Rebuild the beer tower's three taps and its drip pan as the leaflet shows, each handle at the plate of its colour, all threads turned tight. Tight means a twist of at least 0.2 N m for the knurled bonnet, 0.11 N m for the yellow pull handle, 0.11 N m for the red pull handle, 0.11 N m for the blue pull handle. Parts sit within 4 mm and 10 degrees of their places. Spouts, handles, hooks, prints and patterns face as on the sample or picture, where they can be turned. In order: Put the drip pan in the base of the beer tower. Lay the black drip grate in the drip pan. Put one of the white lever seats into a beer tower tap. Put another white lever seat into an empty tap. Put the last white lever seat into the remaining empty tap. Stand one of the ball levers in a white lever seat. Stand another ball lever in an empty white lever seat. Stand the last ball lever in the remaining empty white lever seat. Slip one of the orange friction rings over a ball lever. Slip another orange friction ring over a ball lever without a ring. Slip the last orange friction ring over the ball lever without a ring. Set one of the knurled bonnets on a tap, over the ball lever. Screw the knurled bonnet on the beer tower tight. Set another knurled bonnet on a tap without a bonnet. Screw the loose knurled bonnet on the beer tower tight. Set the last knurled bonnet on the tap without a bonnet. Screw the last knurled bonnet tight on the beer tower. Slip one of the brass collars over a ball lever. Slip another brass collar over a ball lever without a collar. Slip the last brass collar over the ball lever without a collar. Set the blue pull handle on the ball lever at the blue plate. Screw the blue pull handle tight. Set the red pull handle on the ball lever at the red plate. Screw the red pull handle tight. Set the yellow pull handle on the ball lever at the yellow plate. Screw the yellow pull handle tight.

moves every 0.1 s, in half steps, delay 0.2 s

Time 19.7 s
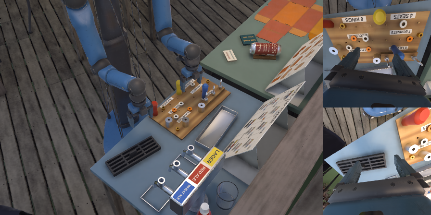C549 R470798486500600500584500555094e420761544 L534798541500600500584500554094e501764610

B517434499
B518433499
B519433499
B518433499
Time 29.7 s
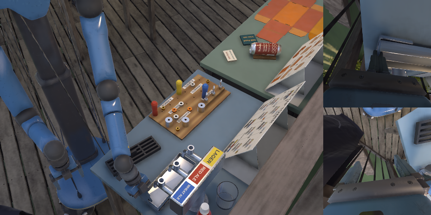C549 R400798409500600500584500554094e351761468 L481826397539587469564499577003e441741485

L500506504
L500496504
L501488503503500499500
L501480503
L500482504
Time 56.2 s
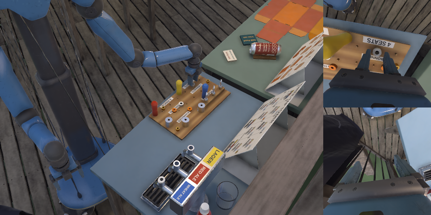C549 R400798409500600500584500554094e351761468 L541823576500600500566500575038e465756554

hold
hold
L500500500500500500485
hold
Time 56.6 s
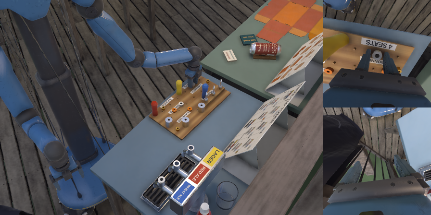C549 R400798409500600500584500554094e351761468 L541827575500600500566500575038e465755555

hold
hold
L500496500
L499486502
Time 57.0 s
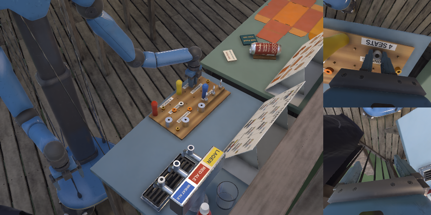C549 R400798409500600500584500554094e351761468 L541827575500600500566500575026e465755555

L498476499
L498466490
L495462476
L492464450
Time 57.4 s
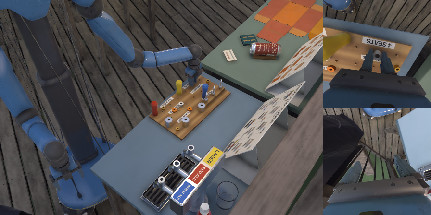C549 R400798409500600500584500554094e351761468 L541823575500600500566500575025e465756554

L490468425
L487472407
L483476400
L482480398
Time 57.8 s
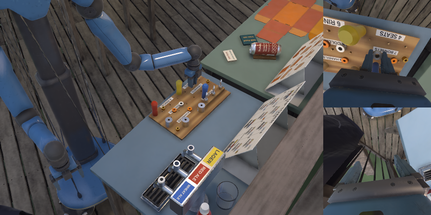C549 R400798409500600500584500554094e351761468 L540815562500600500566500575025e461758550

L482482398
L480482399
L478482398
L478482398
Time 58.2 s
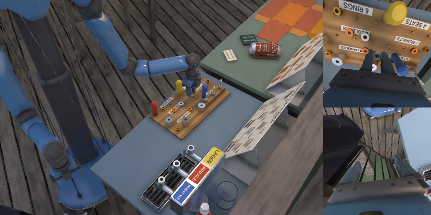C549 R400798409500600500584500554094e351761468 L536811543500600501566500575025e457760544

L477482400
L475482399
L473480400
L473478400
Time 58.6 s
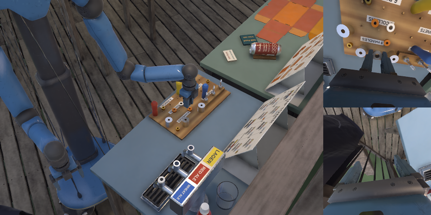C549 R400798409500600500584500554094e351761468 L530807517500600500566500575025e454760538

L472478402
L472476402
L472474402
L474472403
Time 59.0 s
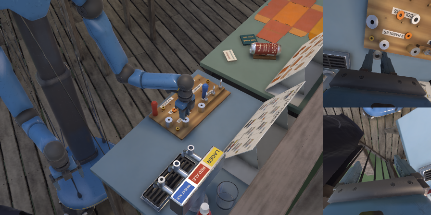C549 R400798409500600500584500554094e351761468 L525803498500600500566500575025e454759531

L474470403
L475468403
L477466404
L480462403
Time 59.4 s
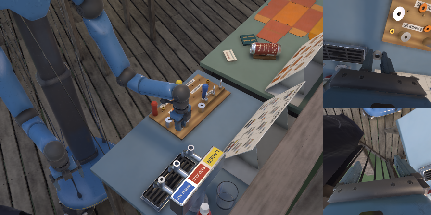C549 R400798409500600500584500554094e351761468 L518796473500600500566500575025e457757522

L484458403
L486456404
L487454407
L491452408
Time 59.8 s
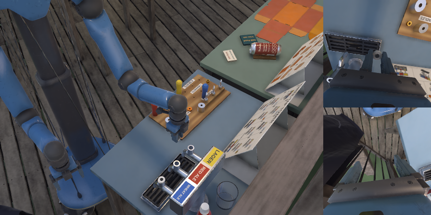C549 R400798409500600500584500554094e351761468 L514788452500600500566500575025e461751510

L495450408
L497450409
L497454413
L500464432
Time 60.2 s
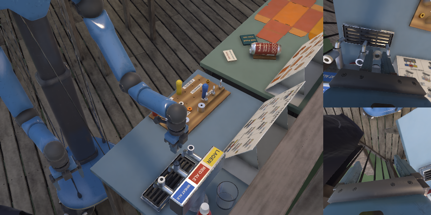C549 R400798409500600500584500554094e351761468 L513778434500600500566500575025e465740495

L502478452
L500490476
hold
hold
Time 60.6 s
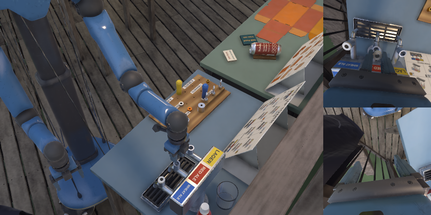C549 R400798409500600500584500554094e351761468 L512771417500600500566500575025e468727483

hold
hold
L497520501
L497540503
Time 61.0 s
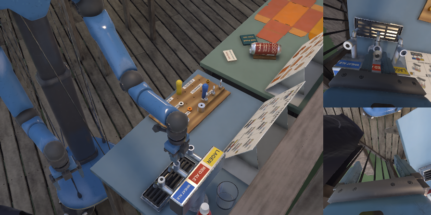C549 R400798409500600500584500554094e351761468 L512770417500600500566500575025e468726483

L499536502
L505522498
L508512497
L505508498
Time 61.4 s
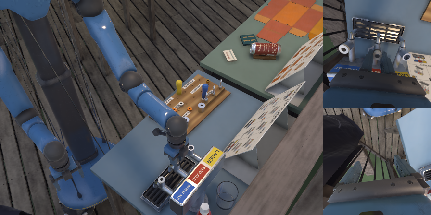C549 R400798409500600500584500554094e351761468 L512777418500600500566500575025e468728483

hold
hold
hold
L500508500
